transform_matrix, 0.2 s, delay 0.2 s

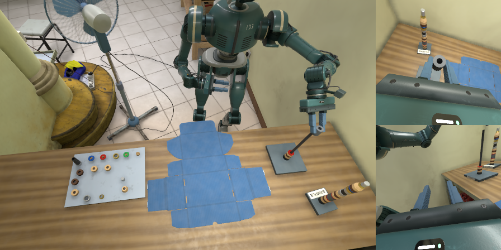R 303 -18 162, 11 99 1, 99 -11 1, 42. L 654 294 322, 75 18 -64, 24 -97 0, 26. Base. Camera 1090 -184 967, -54 -3 -84, -7 100 1
right matrix: -0.008 0.994 0.111 0.303 -0.009 -0.111 0.994 -0.018 1.000 0.007 0.010 0.162; gripper: 0.042
left matrix: 0.621 0.238 0.746 0.654 0.154 -0.971 0.182 0.294 0.768 0.002 -0.640 0.322; gripper: 0.026
base: 0.000 0.000 0.000

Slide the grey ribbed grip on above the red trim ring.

right matrix: -0.007 0.994 0.111 0.303 -0.009 -0.111 0.994 -0.018 1.000 0.006 0.009 0.162
left matrix: 0.616 0.272 0.740 0.649 0.176 -0.962 0.207 0.310 0.768 0.002 -0.640 0.315; gripper: 0.020
